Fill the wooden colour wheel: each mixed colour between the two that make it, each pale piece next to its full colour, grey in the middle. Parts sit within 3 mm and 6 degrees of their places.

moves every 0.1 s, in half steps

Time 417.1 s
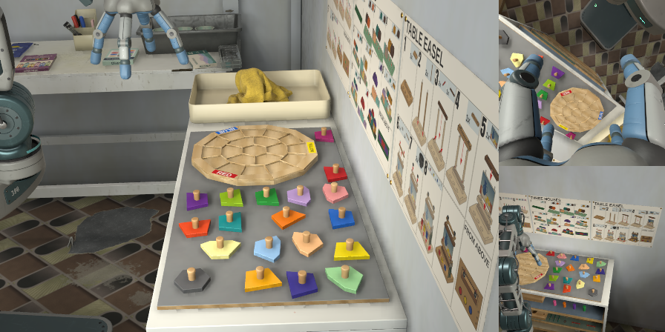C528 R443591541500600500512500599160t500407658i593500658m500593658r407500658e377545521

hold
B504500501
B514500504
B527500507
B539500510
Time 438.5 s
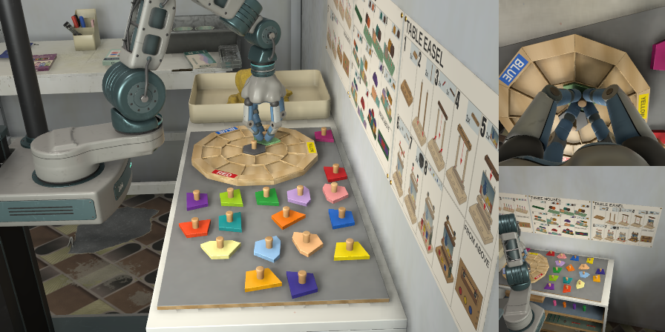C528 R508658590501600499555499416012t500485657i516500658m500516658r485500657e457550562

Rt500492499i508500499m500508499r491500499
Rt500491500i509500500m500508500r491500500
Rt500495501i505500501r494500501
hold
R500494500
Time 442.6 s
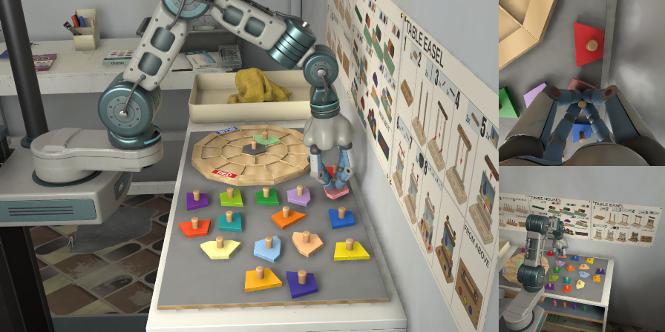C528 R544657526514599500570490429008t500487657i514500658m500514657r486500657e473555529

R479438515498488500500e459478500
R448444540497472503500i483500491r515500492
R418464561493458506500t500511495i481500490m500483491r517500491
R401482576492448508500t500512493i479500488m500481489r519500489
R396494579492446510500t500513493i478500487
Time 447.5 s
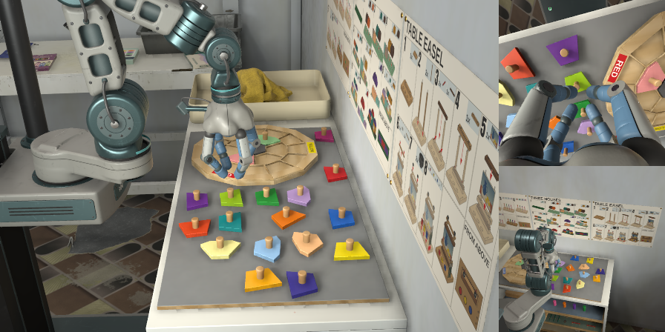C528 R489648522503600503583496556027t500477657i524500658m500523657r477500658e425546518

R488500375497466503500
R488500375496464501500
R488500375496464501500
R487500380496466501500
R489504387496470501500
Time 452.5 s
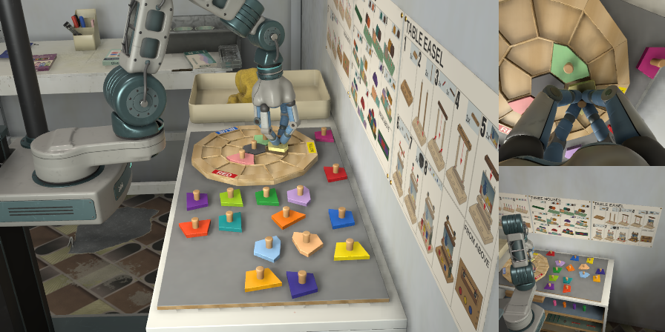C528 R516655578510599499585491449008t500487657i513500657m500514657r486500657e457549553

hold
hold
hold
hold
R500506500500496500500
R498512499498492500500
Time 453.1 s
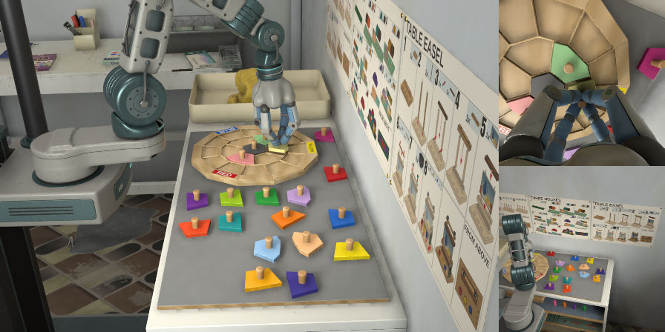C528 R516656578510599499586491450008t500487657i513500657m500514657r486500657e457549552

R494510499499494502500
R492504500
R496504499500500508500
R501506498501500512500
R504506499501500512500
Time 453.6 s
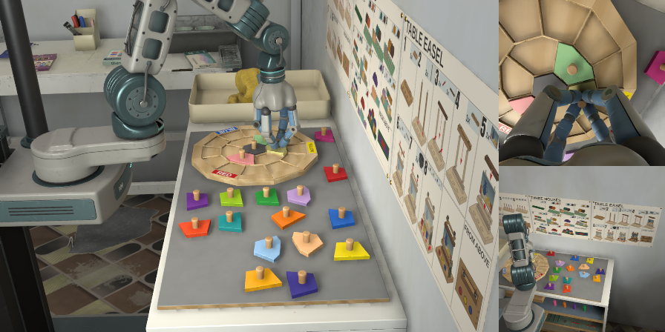C528 R516658578504600499588496452007t500487657i513500657m500514657r486500657e459550553

R502504500500500508500
hold
R500502500
R500502500
hold
Rt500509496i485500492m500485492r515500492
R500500500t500503499i495500498m500495498r505500498
Rt500499500i501500500m500501500r499500500
R500500500t500497500i503500500m500503500r497500500
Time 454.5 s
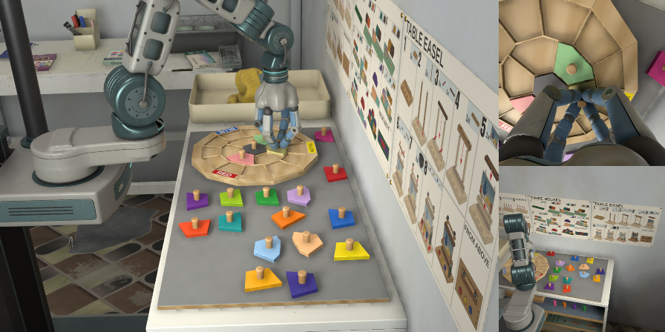C528 R516658578501600499588498452011t500486657i515500658m500516657r485500657e461550553

Rt500495499i505500499m500505499r495500499
Rt500491500i509500500m500509500r491500500
Rm500507500r493500500
Rm500504501r496500501
R500498500i502500500
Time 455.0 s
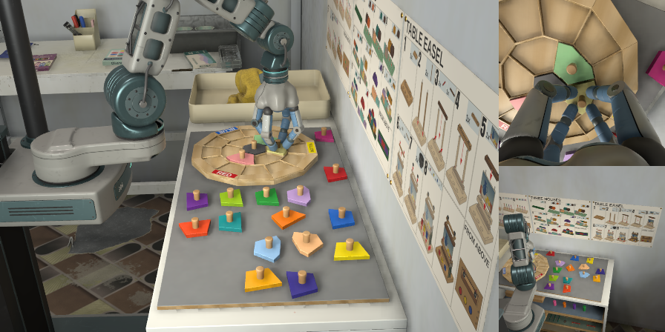C528 R516658578501600499588498452028t500477657i523500657m500524657r477500657e461550553

R500490500
R500478498
R501462487
R503452470
R507462436500504502500
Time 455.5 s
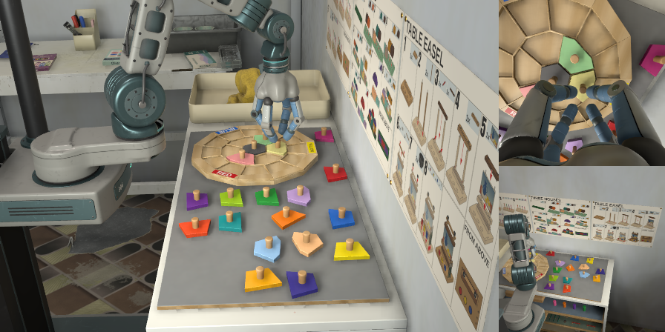C528 R516649573502600499588498452028t500476657i524500657m500524658r477500658e458549550

R512478404500506502500
R513492384500506500500
R511498378500506500500
R511500378500506502500
R513500377500506502500
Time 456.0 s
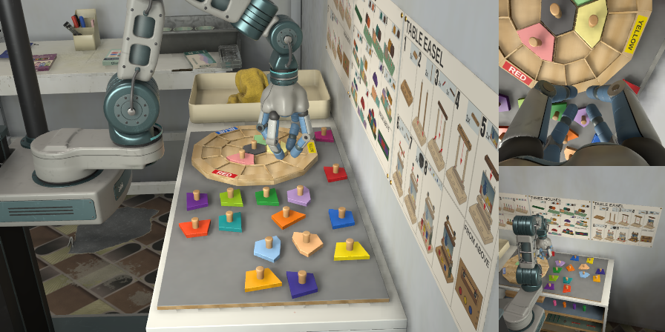C528 R519648543501600500585500447028t500476657i524500657m500524658r477500658e455548536

R513500375498506500500
R511500376498506500500
R511500378500506500500
R513500377500506500500
R513500377500506500500
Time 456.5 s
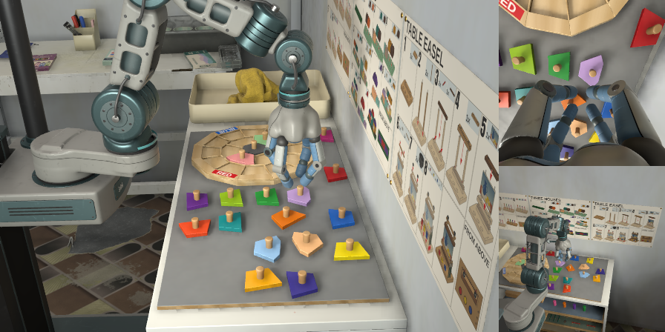C528 R522648510500600500582500443028t500476657i524500657m500524658r477500658e458549522

R513500377500506500500
R512502382500506500500
R510504388498506500500
R509514409
R506524433500504498500
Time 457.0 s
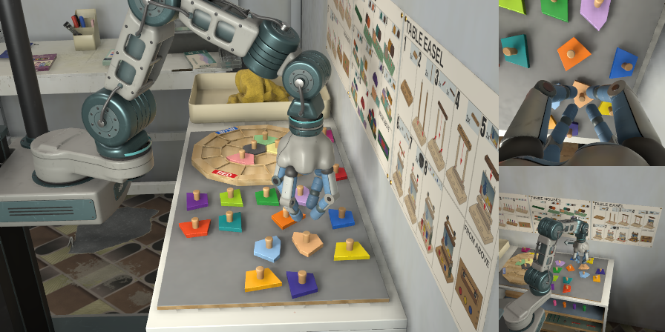C528 R524650482499600501579501439028t500476657i524500657m500524658r477500658e464553508

R505528462
R501524485
R502512500
R500504500
R500500500
hold
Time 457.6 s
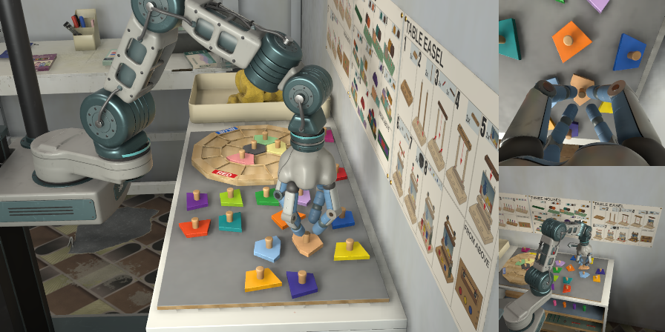C528 R525654479500600500579500438028t500476657i524500657m500524658r477500658e466555504

R500502502
R500514502
R500528502498500500500t500504500i496500500m500494500r505500500
R500532500
R500524500t500504500i496500500m500494500r505500500
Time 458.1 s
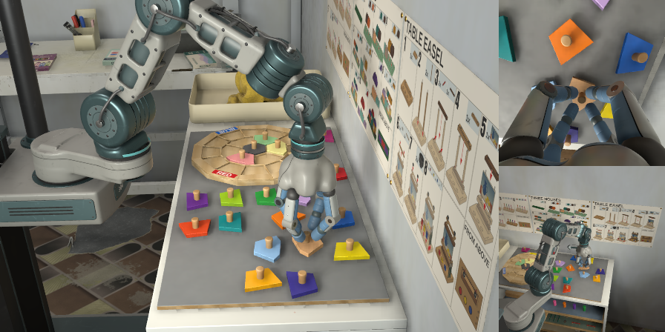C528 R525658479500600500579500438022t500479657i521500657m500520658r480500658e468556504

R498514500t500504500i495500500m500494500r505500500
Rt500504500m500494500r505500500
R500500500t500504500i495500500m500494500r505500500
Rt500505500i495500500m500494499r506500499
Rt500499500i495500500m500499499r501500499
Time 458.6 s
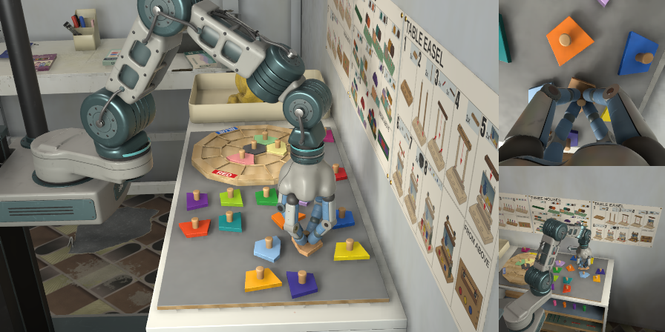C528 R525660479500600500579500438011t500484658i516500658m500514659r485500658e468557504

Rt500503498i495500497m500493496r506500497
R500498500t500509495i488500493m500485492r514500493
R500490500t500514492i481500488m500478487r521500488
R500476502i481500488m500478487r521500487
R498456509500494500500t500513493r520500488
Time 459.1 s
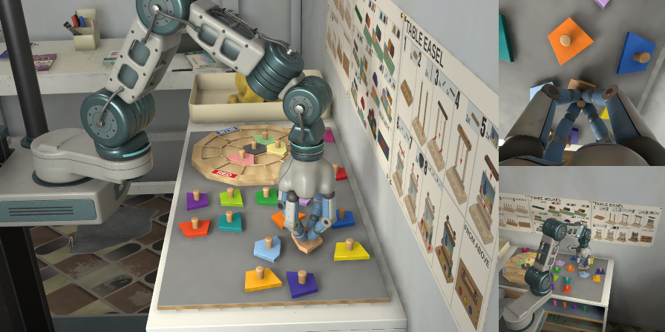C528 R525658479500600500579500438007t500485656i514500657m500512657r487500657e467556504

R495442522500486500500e470480513
R489444556500466500500e462474528
R481460591498444500500e457472543
R477480617498430499500
R477494625498424499500
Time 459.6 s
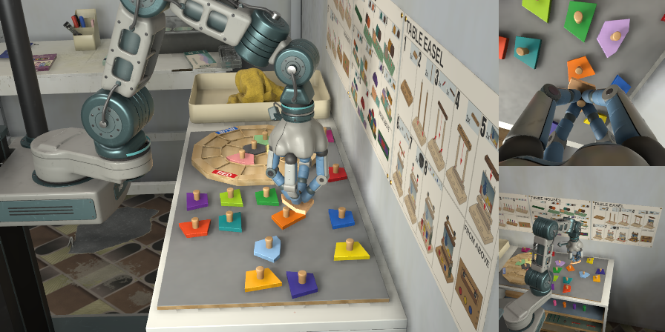C528 R521647496502600498596498471007t500485656i514500656m500512657r487500657e457549513

R475500626496422501500
R475500626496422501500
R473500626496424501500
R475500626496424501500
R475500626497422503500
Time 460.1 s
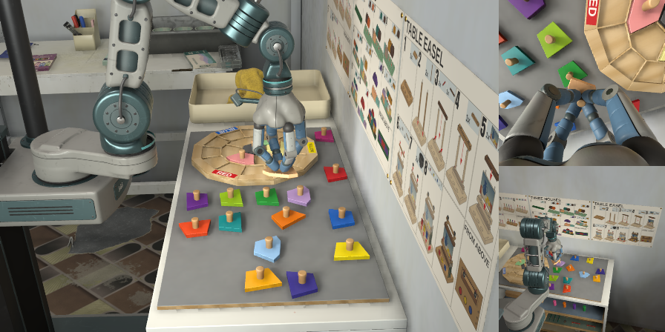C528 R515647530504600496591498541007t500485656i514500656m500512657r487500657e450546525

R475500626495422503500
R475502624495426503500
R477506617496430501500
R483524591499444502500
R488538561499462502500
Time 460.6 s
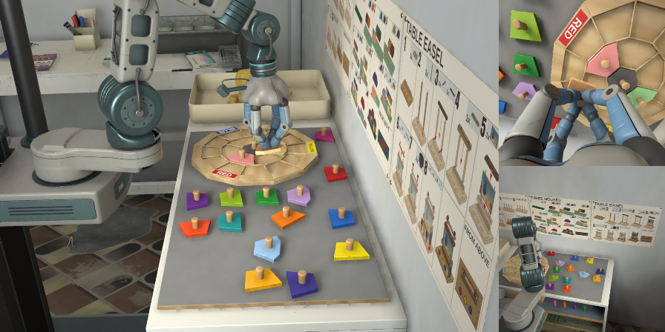C528 R509649560505600494548503588007t500485656i514500656m500512657r487500657e450547536

R494538532498480500500
R497528513
R498514500
hold
hold
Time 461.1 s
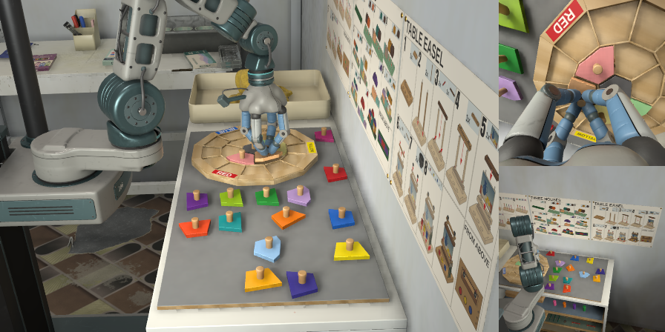C528 R508655564505600494540504592007t500485656i514500656m500512657r487500657e454548540

R500500500
hold
R502508501502498500500
R503512503
R499512506502498500500
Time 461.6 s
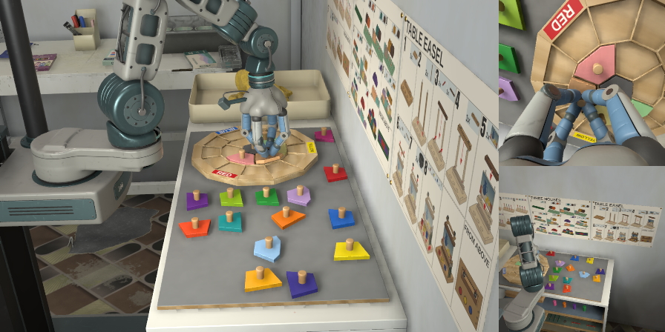C528 R509657564505600495539503592007t500485656i514500656m500512657r487500657e455548540

R496506509504500501500
R497504505507500502500
R501504498510500506500
R501506498510500506500
R501504498507500504500
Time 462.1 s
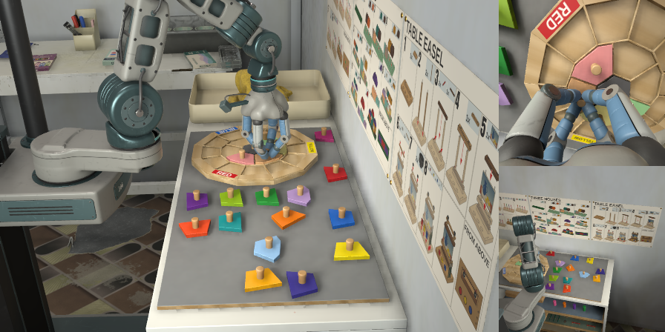C528 R509658565502600501539498592007t500485656i513500656m500511657r487500657e456548539

hold
R500502500502500501500
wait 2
Rt500509496i486499492m500485492r515499492
R500500500t500503499i495500498m500495498r505500498
Rt500499500i501500500m500501500r499500500
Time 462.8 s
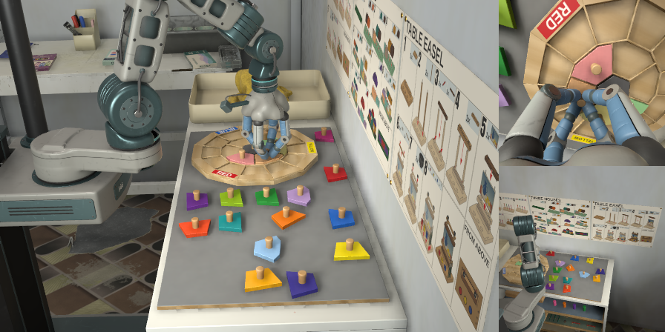C528 R509658565501600503539497592009t500484657i514500657m500512658r487500657e456548538

Rt500497500i503500500m500503500r497500500
Rt500495499i505500499m500505499r495500499
Rt500492500i508500500m500511499r490500500
Rt500492501r489500500
Ri504500501m500506500r493500501
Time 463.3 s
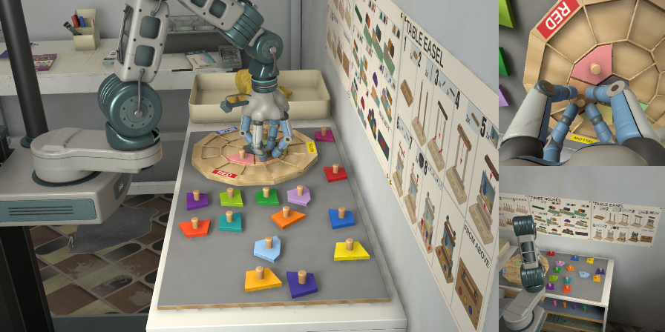C528 R509658565501600503539497592027t500476657i523500657m500523657r476500657e456548538

Rt500496501r498500500
Rt500497501r501500500
R500498500t500499501
R500490500t500501500i497500499m500497499r503500499
R501476496500498500500t500505498i491500497m500492497r508500497
R505458486500492500500t500508497i488500495m500488495r512500495
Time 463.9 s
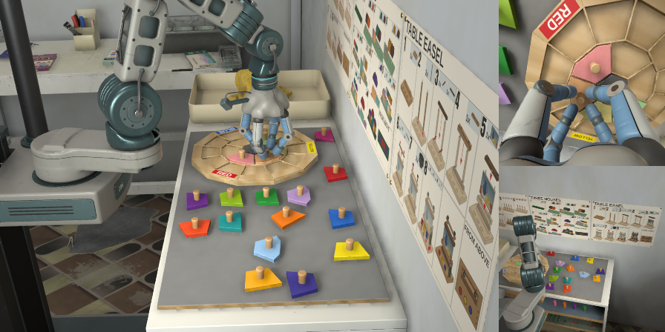C528 R509655565501600503539497592025t500476657i520500656m500521656r479500656e455548537

R515454468500480500500t500500501i503500501m500503501r498500501
R527466436498460499500
R537482408498442499500
R544492394498432500500
R545498390498430500500
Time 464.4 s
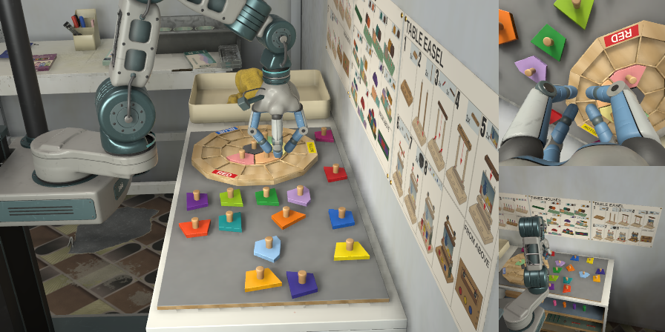C528 R515648550501600502507498600027t500477658i522500657m500523657r478500657e455548527

R544502394496432501500
R538508404496440499500
R531520424498452499500
R523526449498466500500
R512526474500482500500
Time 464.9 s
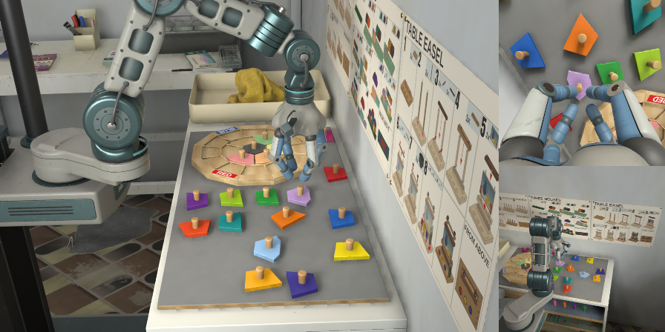C528 R525651524499600501453499588028t500477658i523500657m500523657r477500657e462552518

R504520493500494498500
R500510498
hold
hold
R500514500
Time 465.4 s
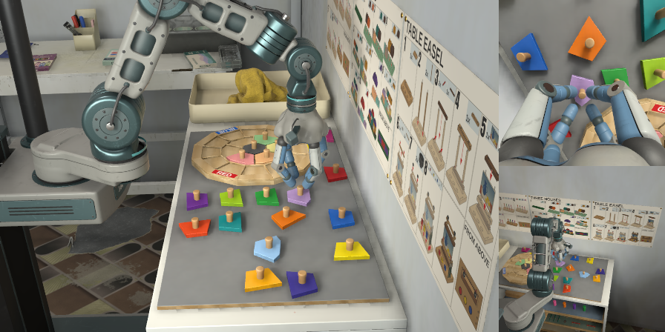C528 R526654523500600500451500587028t500477658i523500657m500523657r477500657e463552518

R499528502t500505500i495500500m500496500r504500500
R499532502
R498526500t500505500i495500500r504500500
R500514500t500505500i495500500m500496500r504500500
Rt500505500i495500500m500496500r504500500
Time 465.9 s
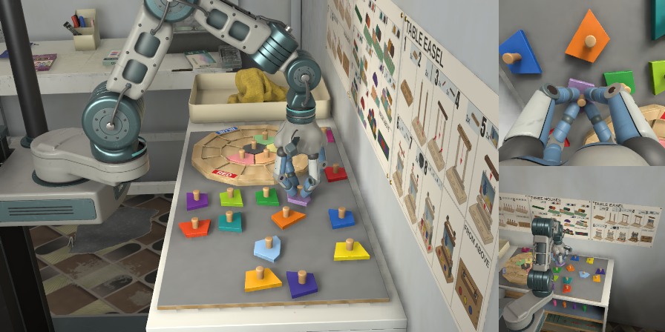C528 R525660523500600500451500587018t500483658i518500657m500519657r481500657e466554518

Rt500506500i495500500m500496500r504500500
Rt500506500i495500500m500496500r504500500
Rt500501499i499500499m500499500r501500500
Rt500506496i491500495m500492496r508500496
R500498500t500511493i483500490m500484491r516500491
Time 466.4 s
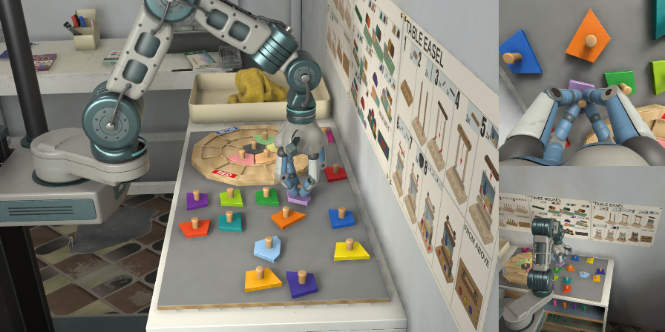C528 R525660523500600500451500587011t500487658i514500657m500517657r484500658e466554518

R500490500t500514492i479500488m500479488r521500488
R498476500500502500500r519500489
R494456508500512500500t500512493i481500489m500481489
R487440515498528500500
R477446530499550502500
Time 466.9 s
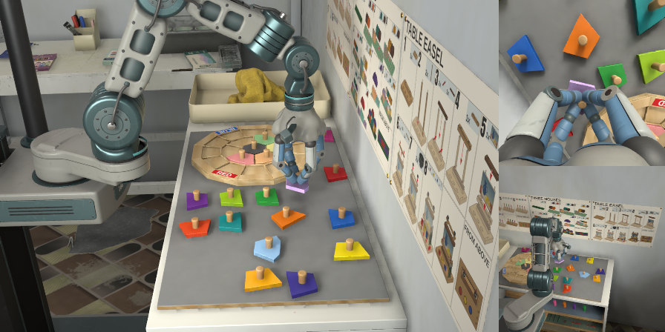C528 R524652525500600500460500591008t500488656i512500657m500515656r486500657e461551519

R470462544499570502500
R465480550499582502500
R461492551499586502500
R461500551499586502500
R461500553499586502500
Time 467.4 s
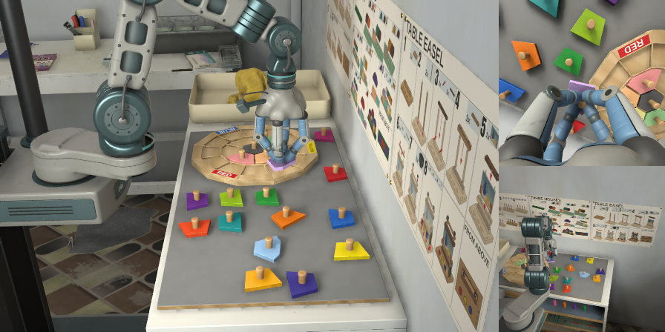C528 R515646537499600499530501596008t500488656i512500657m500515656r486500657e453547526

R461500553499586502500
R461500553499586502500
R461500551497586503500
R461500551497586503500
R461500551497586503500
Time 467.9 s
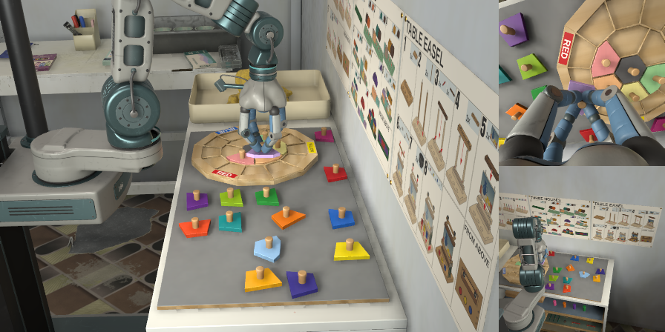C528 R505647551497600499588504546008t500488656i512500657m500515656r486500657e447546533

R461500551497586503500e481498523
R461500553497586503500
R461500553496586501500
R461500553496588501500
R463500550494586501500
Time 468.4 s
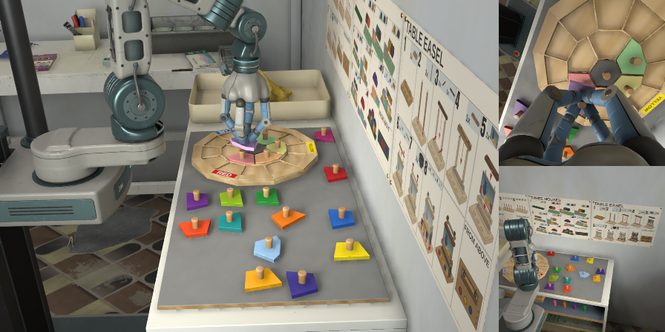C528 R495647565494600499595505470008t500488656i512500657m500515656r486500657e441545541

R462504548494584501500t500511494r519501488
R464512548494580501500
R469524543496568501500
R477534530496554501500
R486534518498532500500i481501489m500480488r519501489
